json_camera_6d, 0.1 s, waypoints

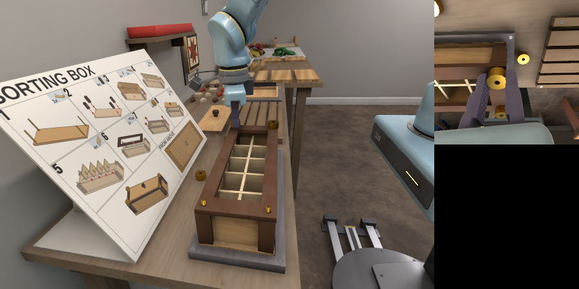R 44 -64 577, 7 89 46, 3 -46 89, 22. Base. Camera 297, -7 -89 -46
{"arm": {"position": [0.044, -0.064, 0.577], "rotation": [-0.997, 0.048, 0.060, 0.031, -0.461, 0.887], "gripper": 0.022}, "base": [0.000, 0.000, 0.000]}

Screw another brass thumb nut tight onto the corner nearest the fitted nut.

{"arm": {"position": [0.043, -0.058, 0.575], "rotation": [-0.996, 0.047, 0.069, 0.040, -0.453, 0.891], "gripper": 0.000}, "base": [0.000, 0.000, 0.000]}
